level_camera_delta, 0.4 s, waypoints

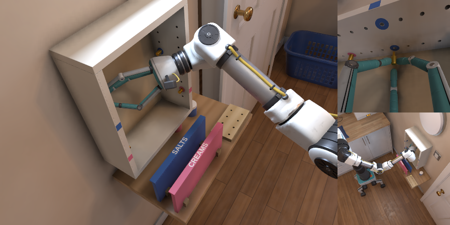R -211 436 483, -93 24 -27, -36 -72 60, 15, tips 0 -11 199, 9 7 199, -16 9 200. Base. Camera 759, -7 72 69, 99 10 0

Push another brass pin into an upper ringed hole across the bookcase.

R496499497500500500485t500505499i494492497m500500500 B500499500
